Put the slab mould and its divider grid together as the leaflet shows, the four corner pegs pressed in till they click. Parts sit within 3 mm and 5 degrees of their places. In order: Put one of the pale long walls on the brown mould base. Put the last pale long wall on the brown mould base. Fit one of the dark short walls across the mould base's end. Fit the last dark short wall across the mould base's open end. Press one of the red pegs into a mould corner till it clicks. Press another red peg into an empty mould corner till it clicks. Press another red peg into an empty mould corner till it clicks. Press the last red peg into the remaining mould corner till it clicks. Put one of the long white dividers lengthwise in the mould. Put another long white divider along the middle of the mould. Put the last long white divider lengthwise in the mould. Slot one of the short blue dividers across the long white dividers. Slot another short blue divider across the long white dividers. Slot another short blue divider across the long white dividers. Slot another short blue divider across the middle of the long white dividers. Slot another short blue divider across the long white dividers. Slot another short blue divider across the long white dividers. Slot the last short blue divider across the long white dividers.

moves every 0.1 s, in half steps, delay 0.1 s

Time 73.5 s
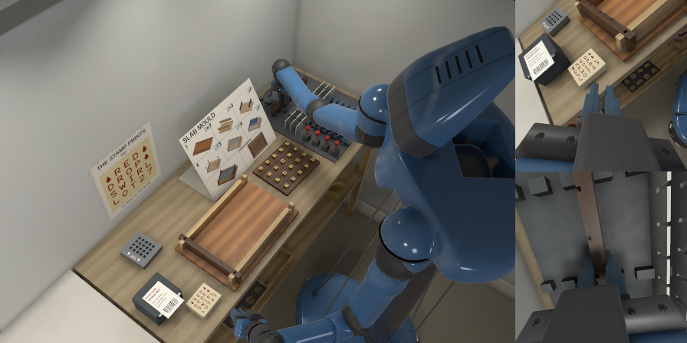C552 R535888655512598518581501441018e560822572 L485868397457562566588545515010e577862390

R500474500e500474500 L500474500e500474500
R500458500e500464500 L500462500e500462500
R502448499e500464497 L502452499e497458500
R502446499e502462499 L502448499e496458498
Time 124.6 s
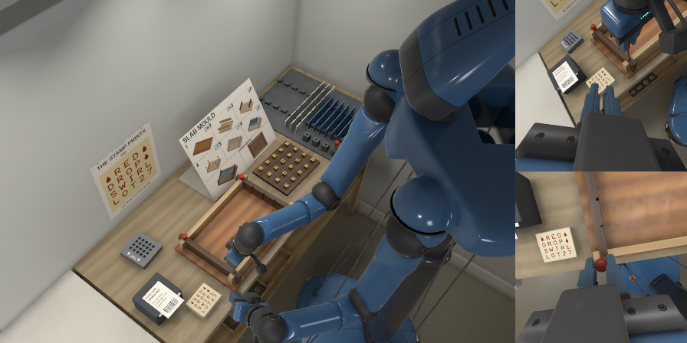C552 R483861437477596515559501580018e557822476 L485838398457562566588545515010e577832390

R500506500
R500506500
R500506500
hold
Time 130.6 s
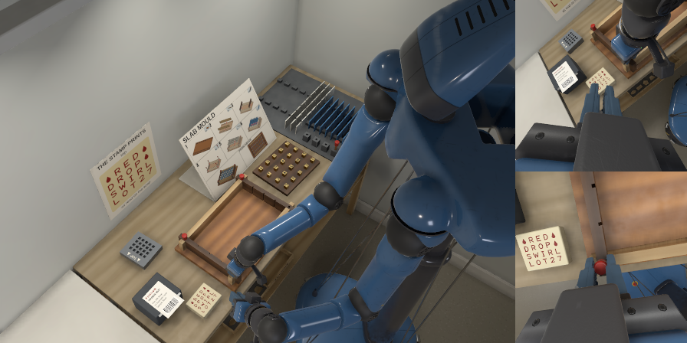C552 R483878437475595517560501580018e559823477 L485838398457562566588545515010e577832390

hold
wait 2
R501510502500500497510
hold
hold
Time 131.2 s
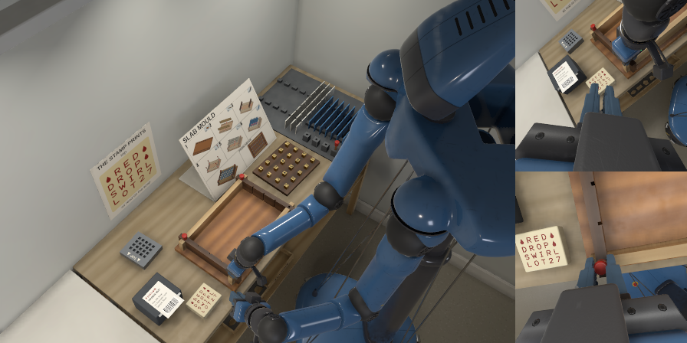C552 R483878437475595517560502580018e559823477 L485838398457562566588545515010e577832390

hold
hold
R500504503
R498500501498498501500
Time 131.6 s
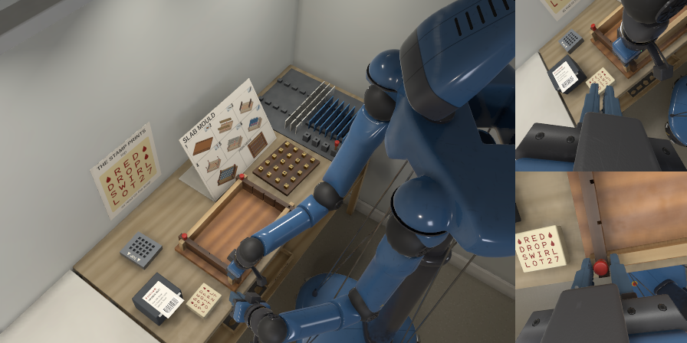C552 R483879437476596517560501580028e559823477 L485838397457562566588545515010e577832390

R498490501500498503500
R497486500500500503500
R499490498
hold
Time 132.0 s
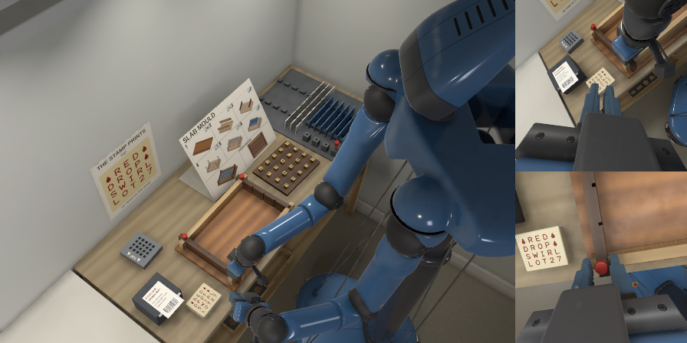C552 R482877437474595516559502581028e560823477 L485838398457562566588545515010e577832390

hold
hold
R500500500500500500472
hold
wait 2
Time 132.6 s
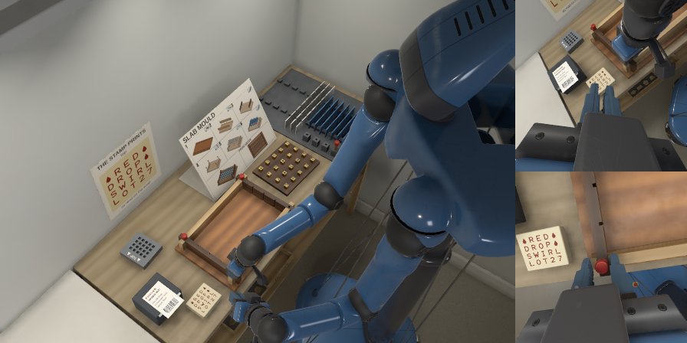C552 R482877437474595516559502581024e560823477 L485838397457562566588545515010e577832390

hold
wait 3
R500504500
R500508500
R501514502
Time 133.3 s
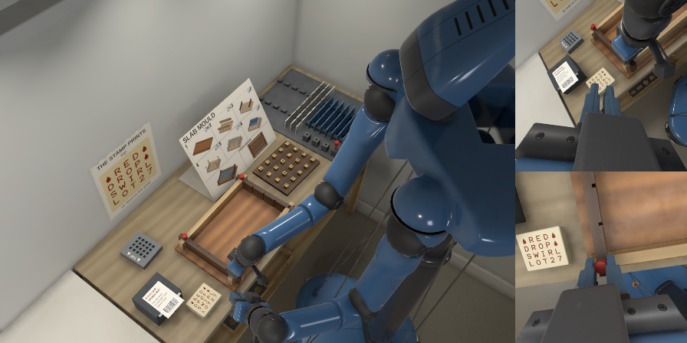C552 R483877437474595516559502581018e560823477 L485837398457562566588545515010e577832390

R501518502
R501524502500500497500
R501526502
R501524502
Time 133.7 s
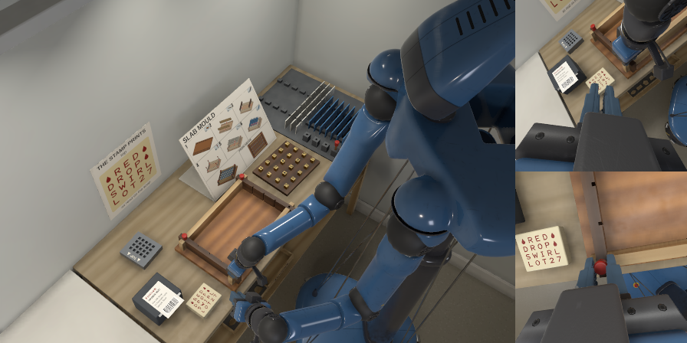C552 R483878437474595516559502580018e560823477 L485837398457562566588545515010e577832390

R501524502500500497500
R500524503
hold
hold
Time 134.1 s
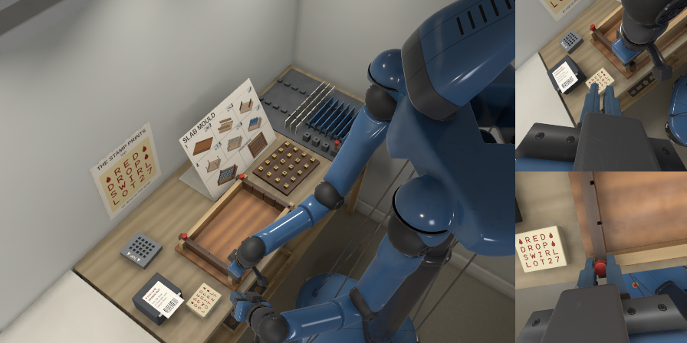C552 R483879437474595517559502580018e559823477 L485837398457562566588545515010e577832390

hold
R500522503499500498510
hold
hold
hold
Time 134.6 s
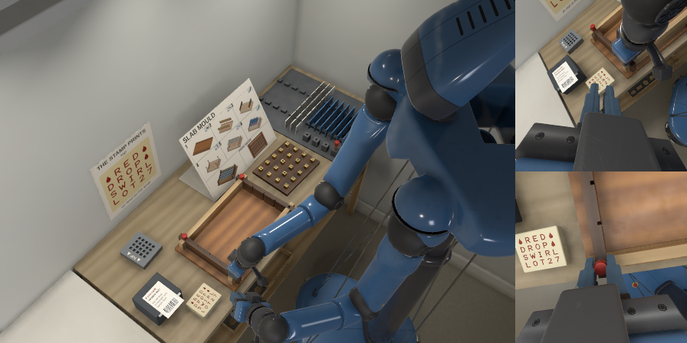C552 R482879436474595517559502581024e559823477 L485837398457562566588545515010e577832390

hold
R503512507
R505502506500500500500
R504496505500500503500
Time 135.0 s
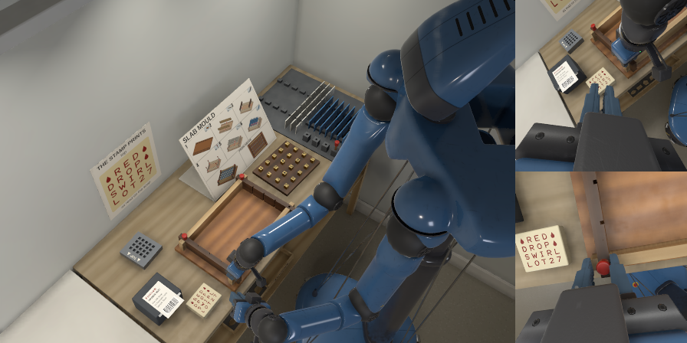C552 R482879436475595517559501580027e559823477 L485838397457562566588545515010e577832389

R501492502
R500492500
hold
hold
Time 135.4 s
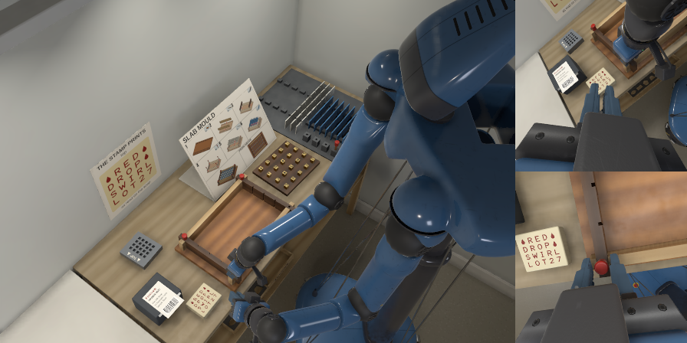C552 R483877437474595517559502580028e560823477 L485837398457562566588545515010e577832390

R500500500
R500500500500500500472
hold
hold
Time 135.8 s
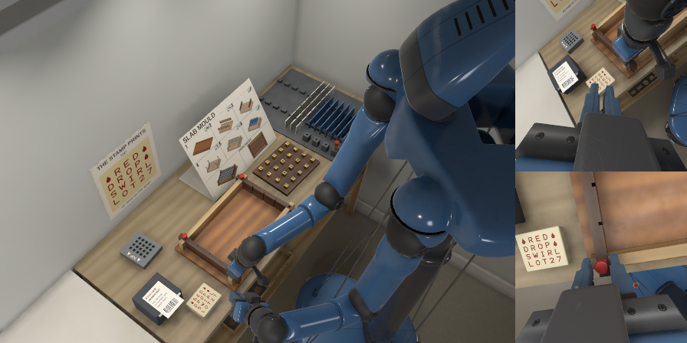C552 R483877437474595517559502580028e560823477 L485838397457562566588545515010e577832390

hold
hold
hold
hold
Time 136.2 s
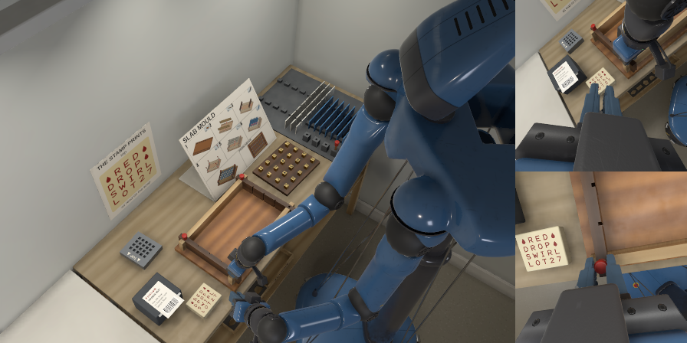C552 R483877437474595517559502580018e560823477 L485838397457562566588545515010e577832390

hold
R500506500
R501512502
R501516502500500497500
R501520502
R500522503
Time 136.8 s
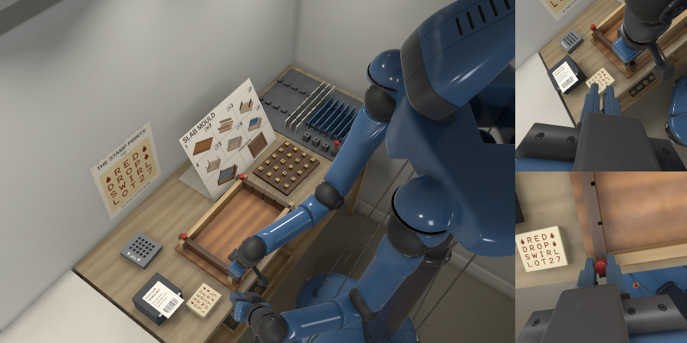C552 R483878437474595517559502580018e560823477 L485837398457562566588545515010e577832390

R500526503
R498530501
R498532501497500497500
hold
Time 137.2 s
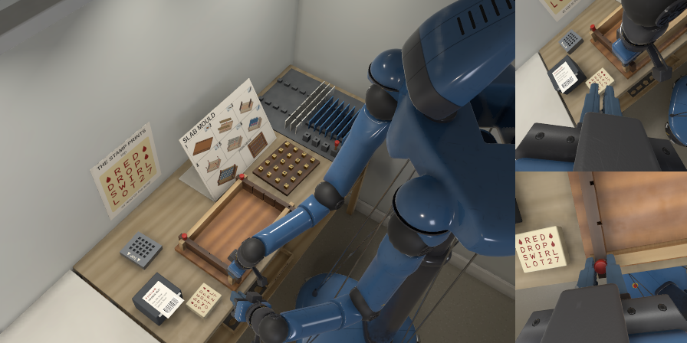C552 R483879437474595517559501580018e559823477 L486837398457562566588545515010e577832390

hold
R500532503499500498510
hold
hold
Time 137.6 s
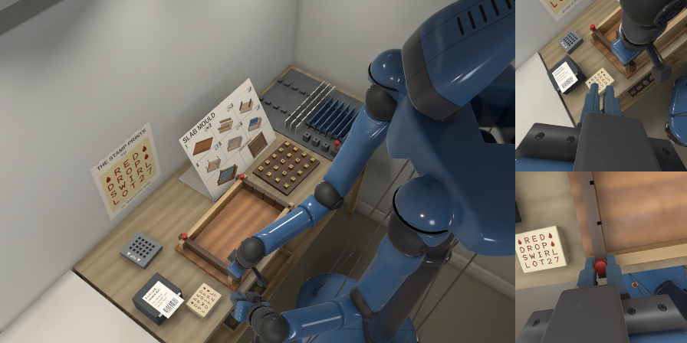C552 R483879437475595518560501580018e559823477 L486837398457562566588545515010e577832390

hold
hold
hold
R505530509
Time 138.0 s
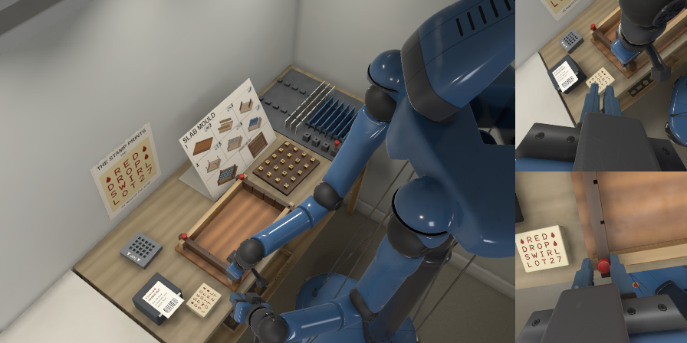C552 R482879436475595517559501580028e559823476 L485837397457562566588545515010e577832389

R503520507
R503508507500500500500
R503498507
R505492506500500503500
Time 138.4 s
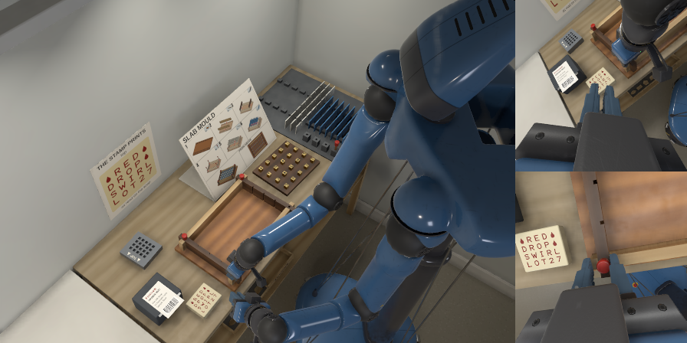C552 R482879436475595517559501581028e559823477 L485838397457562566588545515010e577832390

R503492503
hold
hold
R499500498
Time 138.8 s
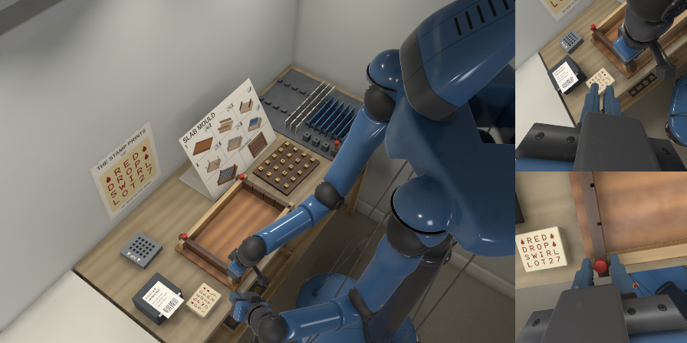C552 R483877437474595517559502580028e560824477 L485837398457562566588545515010e577832390

hold
hold
R500500500500500500472
hold
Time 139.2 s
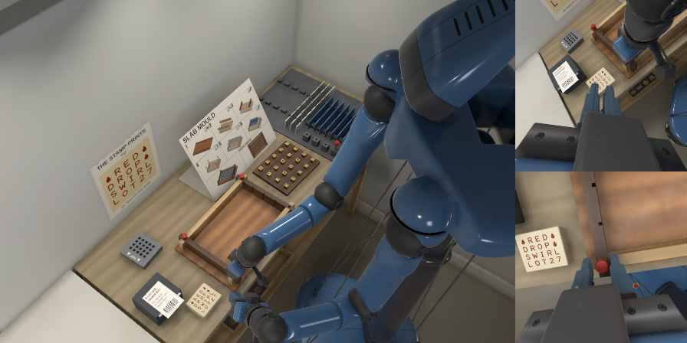C552 R483878437474595517559502581028e560823477 L485838397457562566588545515010e577832390

hold
hold
hold
hold
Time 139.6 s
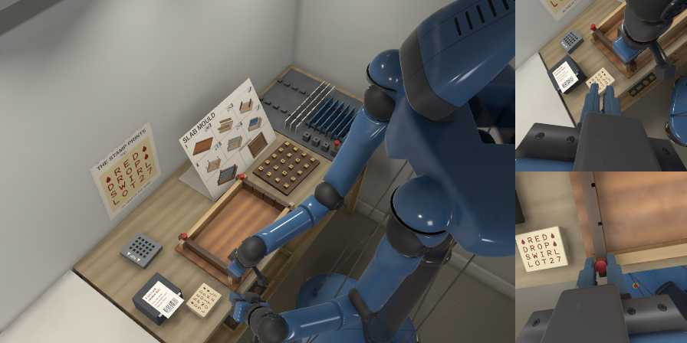C552 R483877437474595517559502580018e560823477 L485838397457562566588545515010e577832390

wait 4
R500506500
R500510500499500498500
R501516502
R501520502
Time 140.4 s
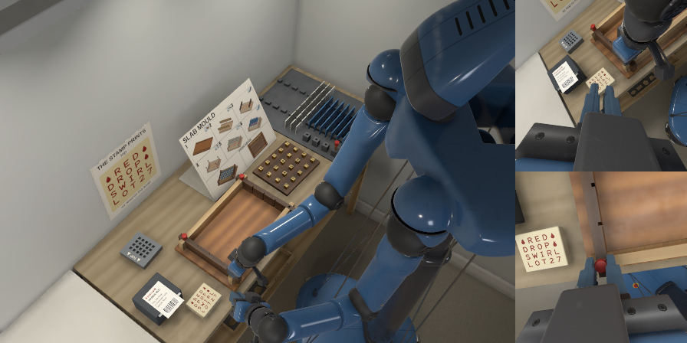C552 R483878437474595517559502580018e560823477 L485837398457562566588545515010e577832390

R501524502500500497500
R501528502
R500530503499500496500
R500534503
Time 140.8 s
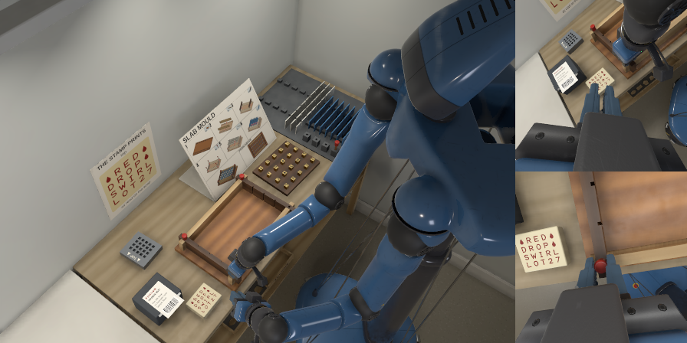C552 R483878437474595517559502580018e559823477 L486837398457562566588545515010e577832390

hold
hold
R498532501
hold
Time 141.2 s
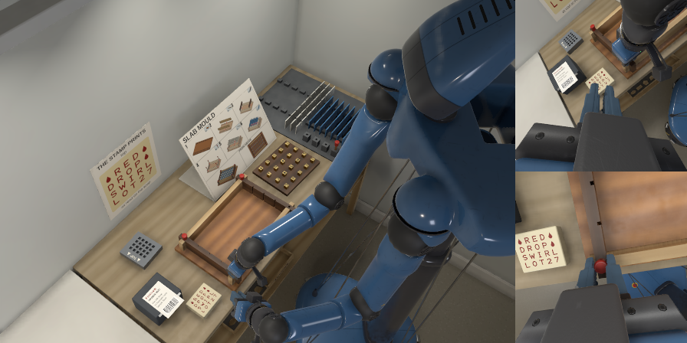C552 R483879437475595518559501580018e559823477 L486837398457562566588545515010e577832390

R498530501
R498516501
R498500501
R500498500
hold
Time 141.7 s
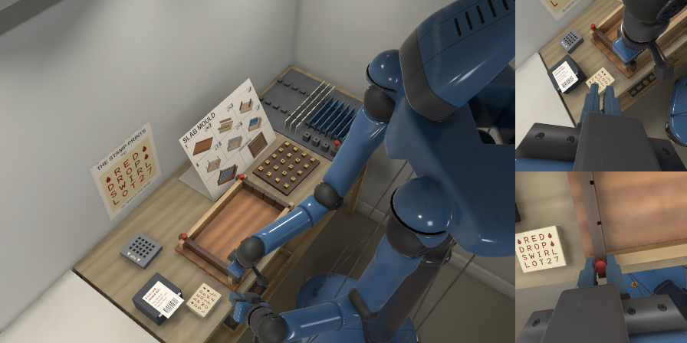C552 R483879437476596517559501580018e560823477 L484838397457562566588545515010e577832389

hold
hold
hold
hold
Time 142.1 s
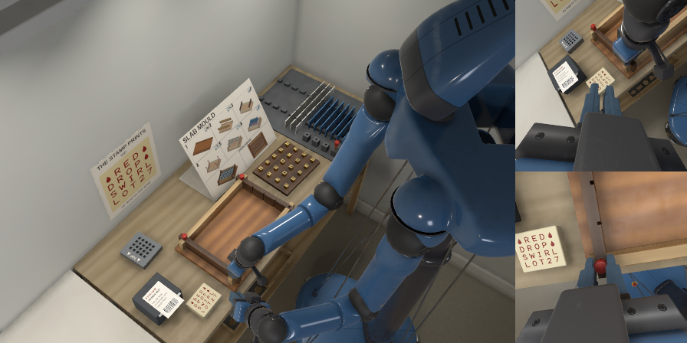C552 R483879437476596517559501581018e560823477 L485837397457562566588545515010e577832389

R500496500
hold
hold
R500496500500500500514
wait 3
